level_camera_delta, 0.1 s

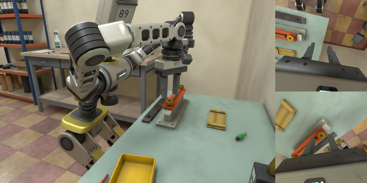R 113 226 614, 0 100 0, -83 0 -56, 42. L 229 180 923, 0 100 -1, 44 1 90, 42. Base. Camera 1197, 0 34 94, 100 1 0

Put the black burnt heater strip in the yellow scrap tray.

R500500500500444500500 L507500527501500500500 B500500500
